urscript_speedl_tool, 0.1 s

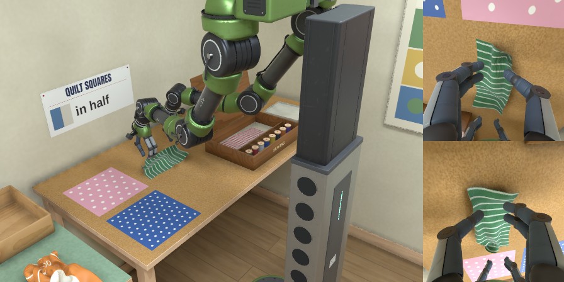R -199 880 1655, 10 99 -8, 76 -13 -64, 33, tips 0 -26 146, 12 25 146, -12 25 146. L -309 880 1528, 10 99 -9, -75 13 64, 33, tips 0 26 145, 12 -24 147, -12 -25 147. Base. Camera 965, -2 48 88, 100 4 0

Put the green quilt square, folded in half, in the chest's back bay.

speedl(in_tool([0.002, 0.008, -0.002, 0.00, 0.00, 0.00]), a=5) # right
rq_move(187) # right
set_thumb([0.000, 0.000, 0.000]) # right
set_index([0.000, 0.000, 0.000]) # right
set_middle([0.000, 0.000, 0.000]) # right
speedl(in_tool([0.000, 0.000, 0.000, 0.00, 0.00, 0.00]), a=5) # left
rq_move(187) # left
set_thumb([0.000, 0.000, 0.000]) # left
set_index([0.000, 0.000, 0.000]) # left
set_middle([0.000, 0.000, 0.000]) # left
set_base([0.000, 0.000, 0.00])
